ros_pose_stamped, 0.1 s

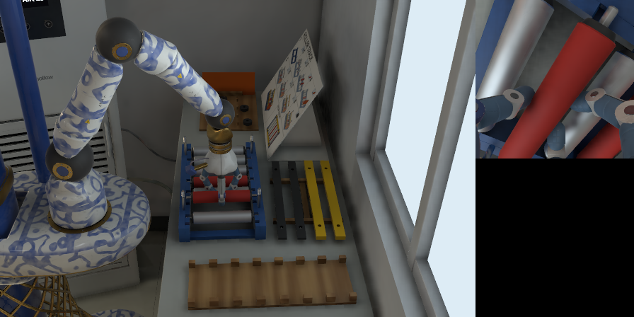R 420 90 72, 0 0 -100, -4 100 0, 34, tips 0 -30 146, 18 13 145, -19 13 144. Base. Camera 442 -1184 1071, 1 82 -57, 100 -1 0
pose: {position: {x: 0.4201, y: 0.0898, z: 0.0720}, orientation: {x: -0.022, y: 1.000, z: -0.001, w: 0.002}}
gripper: {position: 0.0339}
thumb: {thumb_x: 0.0000, thumb_y: -0.0296, thumb_z: 0.1462}
index: {index_x: 0.0181, index_y: 0.0130, index_z: 0.1449}
middle: {middle_x: -0.0189, middle_y: 0.0129, middle_z: 0.1444}
base: {forward: 0.0000, left: 0.0000, turn_left: 0.000}

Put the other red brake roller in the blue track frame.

pose: {position: {x: 0.4202, y: 0.0896, z: 0.0632}, orientation: {x: -0.021, y: 1.000, z: -0.001, w: 0.005}}
gripper: {position: 0.0193}
thumb: {thumb_x: 0.0000, thumb_y: -0.0198, thumb_z: 0.1432}
index: {index_x: 0.0136, index_y: 0.0055, index_z: 0.1419}
middle: {middle_x: -0.0159, middle_y: 0.0069, middle_z: 0.1424}
base: {forward: -0.0002, left: 0.0000, turn_left: 0.000}
